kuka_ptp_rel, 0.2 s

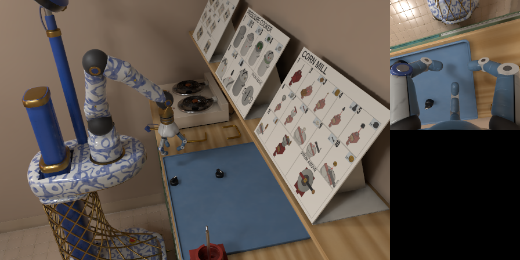R joints 83 21 78 138 -31 42 -29, 344 -62 72, 0 1 -100, 69 73 1, 51, tips 0 -34 134, 29 17 134, -29 16 134. Torso joints 551. Base. Camera 263 -1512 1034, 11 85 -52, 98 -18 -8

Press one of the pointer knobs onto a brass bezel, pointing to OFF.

PTP_REL {A1 5.71, A2 4.13, A3 -2.10, A4 -1.71, A5 -4.78, A6 1.19, A7 -11.01}
GRIP(51.1)
